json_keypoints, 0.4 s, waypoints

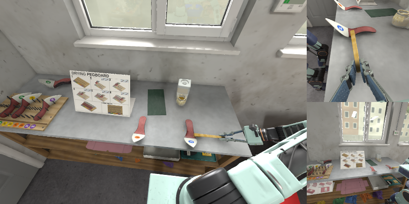R 389 -253 31, 15 76 -64, 97 1 24, 13. Base. Head 6 49. Camera -2 143 763, 66 7 -75, 10 -99 0
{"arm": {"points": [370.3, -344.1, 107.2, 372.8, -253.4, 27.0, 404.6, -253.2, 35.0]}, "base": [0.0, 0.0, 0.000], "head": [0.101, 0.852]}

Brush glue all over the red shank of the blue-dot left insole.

{"arm": {"points": [369.8, -319.8, 109.8, 374.1, -229.6, 29.4, 402.4, -229.3, 36.5]}, "base": [0.0, 0.1, 0.000], "head": [0.098, 0.850]}
